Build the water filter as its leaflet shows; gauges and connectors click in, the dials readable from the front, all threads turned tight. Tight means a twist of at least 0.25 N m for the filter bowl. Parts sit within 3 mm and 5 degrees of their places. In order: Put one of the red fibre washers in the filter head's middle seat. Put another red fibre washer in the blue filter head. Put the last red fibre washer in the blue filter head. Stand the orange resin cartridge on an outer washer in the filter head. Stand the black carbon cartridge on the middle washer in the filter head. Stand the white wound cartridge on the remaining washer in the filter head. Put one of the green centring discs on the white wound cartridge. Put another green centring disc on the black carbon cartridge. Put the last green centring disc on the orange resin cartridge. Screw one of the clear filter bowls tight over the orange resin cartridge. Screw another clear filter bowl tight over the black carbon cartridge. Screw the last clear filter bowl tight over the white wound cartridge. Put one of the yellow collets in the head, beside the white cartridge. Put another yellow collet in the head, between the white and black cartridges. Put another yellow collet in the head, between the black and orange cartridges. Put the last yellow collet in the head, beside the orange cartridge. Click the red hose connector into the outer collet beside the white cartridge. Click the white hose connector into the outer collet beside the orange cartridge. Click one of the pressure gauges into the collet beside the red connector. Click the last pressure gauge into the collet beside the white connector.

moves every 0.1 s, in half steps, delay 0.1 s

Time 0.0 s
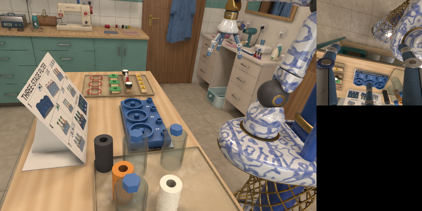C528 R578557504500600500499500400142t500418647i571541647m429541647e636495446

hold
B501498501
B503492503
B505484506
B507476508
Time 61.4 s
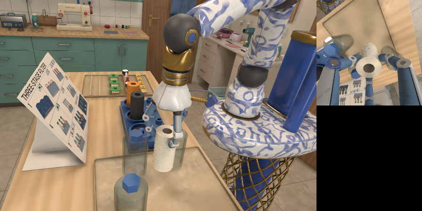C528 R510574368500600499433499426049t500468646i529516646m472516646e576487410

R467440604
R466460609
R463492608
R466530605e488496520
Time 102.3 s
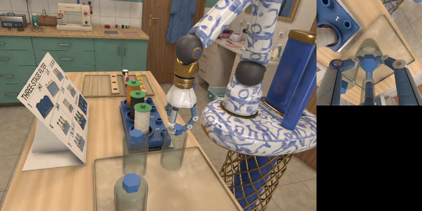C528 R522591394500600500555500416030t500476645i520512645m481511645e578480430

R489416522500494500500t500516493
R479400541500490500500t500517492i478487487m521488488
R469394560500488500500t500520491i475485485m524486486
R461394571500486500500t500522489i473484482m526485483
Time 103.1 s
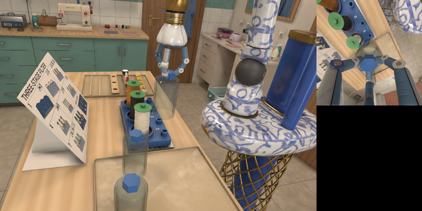C528 R509551419500600499571499429030t500476645i520511645m481511645e584476448

R440472612502480499500
R435488616500482500500
R436494618501482502500
R438494617501482502500
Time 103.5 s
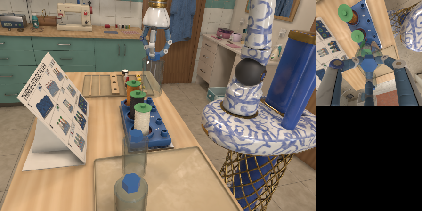C528 R495547444500600499580499440030t500476645i520511645m481511645e577478446

R438494617503482501500e429520482
R439496615503484501500e424526489
R441496609501486502500
R452504592501488502500e439524530
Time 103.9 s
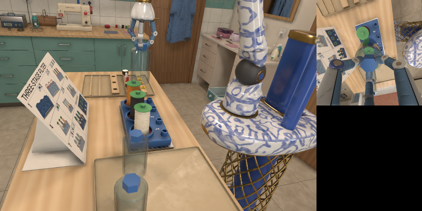C528 R483546468501600499587499450030t500476645i520511645m481511645e560483444

R469518560501492502500e468512542
R483522532502496504500e489504535
R492512511
hold
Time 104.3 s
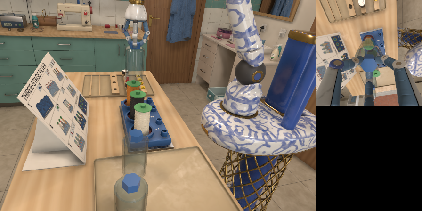C528 R478550477500600500589500454030t500476645i520511645m481511645e555485451

hold
hold
R502510499
R503522496
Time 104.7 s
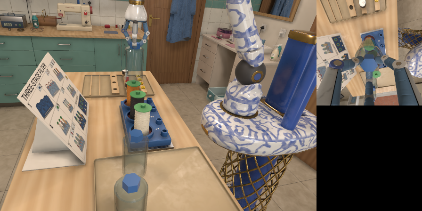C528 R478551477500600500589500454030t500476645i520511645m481511645e556485451

R503528496
R501528497
R500530500
R500536500
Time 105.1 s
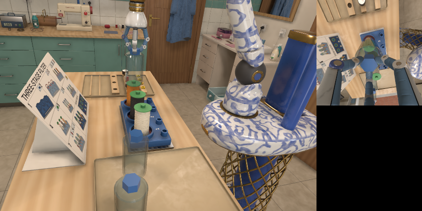C528 R478557476500600500589500454030t500476645i520511645m481511645e555485450

R500550500
R500562500i472482481
R500568500e487506509
R501566502500500500500e486506512
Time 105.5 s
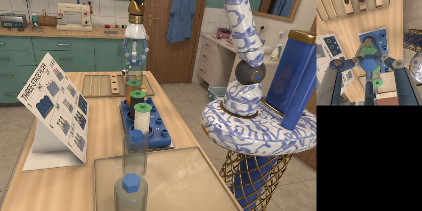C528 R478570476500600500589500454030t500476645i520511645m481511645e553486451

R501556502e487506509
R499540498
R502520499
hold
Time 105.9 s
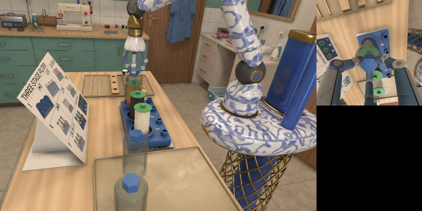C528 R478580476500600500589500454030t500476645i520511645m481511645e551488452

hold
R500498500
hold
R500500500
R500504500
R500506500
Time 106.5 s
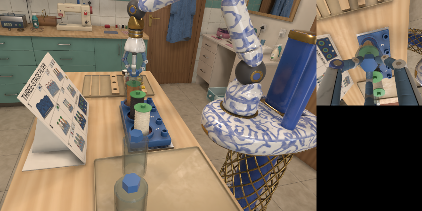C528 R478580476500600500589500454030t500476645i520511645m481511645e551488452

R501508502
R501508502
R500508500
R500508500
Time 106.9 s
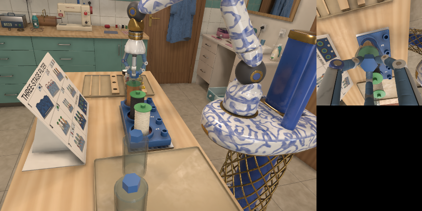C528 R478582477500600500589500454030t500476645i520511645m481511645e550488452

R500498500
R502498499
hold
hold
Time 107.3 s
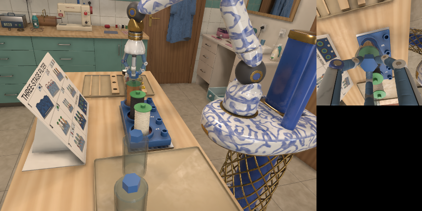C528 R478582477500600500589500453030t500476645i520511645m481511645e550488452

hold
Rm527483482
R502498499500508500500
R502498499500546500500
R502500499500588500500
R502500499500608500500
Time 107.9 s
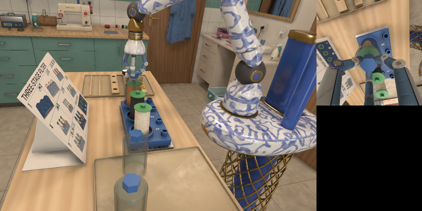C528 R478582477500600500576500435030t500476645i520510645m481510645e550488451

R502500499500612500500
R503500501499612498500
R503500501497612499500
R504500500500614500500t500524488i473484482m527484482e492508473
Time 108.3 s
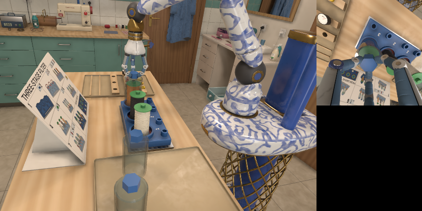C528 R478582477500600500504500400030t500475645i520510645m481510645e548489447

R504500500500614500500
R504500500499612498500
R504500500499614498500
R505500497500612500500e490512469
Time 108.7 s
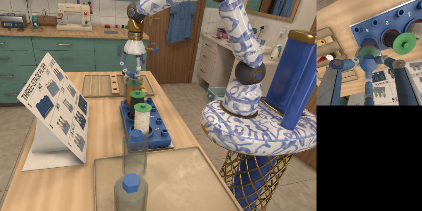C528 R478582477500600500428499430030t500476645i519511645m480510645e546491442

R505500497500612500500
R505500497499612498500
R505500497499612498500e487518468
R505500497500612500500
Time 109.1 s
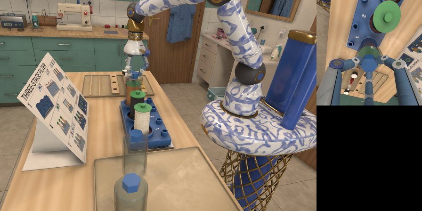C528 R478582477500600500400500506030t500477645i519512645m480511645e544494435

R504500495500614500500
R504500495497614499500t500522489i473481482m528482481e484524466
R504500495497612499500
R504500495500612500500
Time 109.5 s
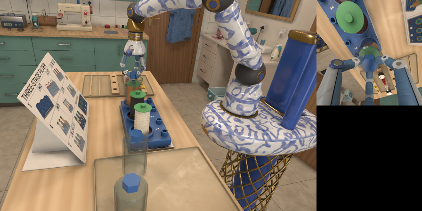C528 R478582477499600500437500578030t500477645i520512645m481512645e541499428

R504500495500614500500
R502500495499614498500e481534469
R502500495499612498500i471481480
R502500495499612498500
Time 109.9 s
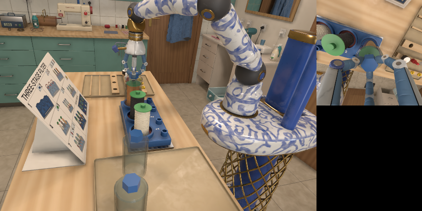C528 R478582477500600500516500599030t500477645i521511645m482512645e537505422

R503502496499612498500e482534475
R503500496500612500500
R502500495500612500500
R501500497497614499500i470484481m525481482e482538480
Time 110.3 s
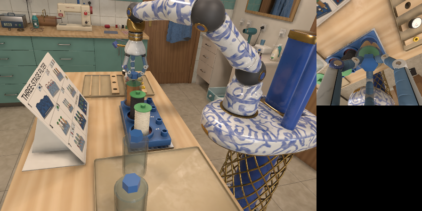C528 R478582477500600501584500555030t500476645i522510645m482512645e534512418

R501500497497604499500
R501500497500566500500
R501500497500524500500
hold
